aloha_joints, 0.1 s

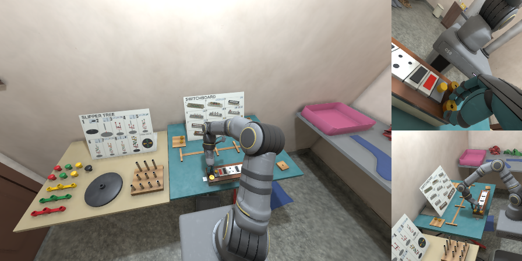R joints 29 35 34 103 -6 83 -157, 365 9 71, -1 1 -100, -97 24 1, 19, tips 13 24 105, 20 55 106, 6 56 106. Torso joints 518. Base. Head -10 44. Camera 21 145 695, 71 -12 -69, -17 -98 0
[0.498, 0.617, 0.587, 1.793, -0.111, 1.448, -2.741, 0.24, 0.013, 0.024, 0.105, 0.020, 0.055, 0.106, 0.006, 0.056, 0.106, 0.518, 0.000, 0.000, 0.000, -0.173, 0.766]

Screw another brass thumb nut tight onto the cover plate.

[0.459, 0.633, 0.604, 1.784, -0.207, 1.481, -2.828, 0.04, 0.013, 0.027, 0.104, 0.020, 0.053, 0.106, 0.006, 0.053, 0.105, 0.518, 0.000, 0.000, 0.000, -0.173, 0.767]
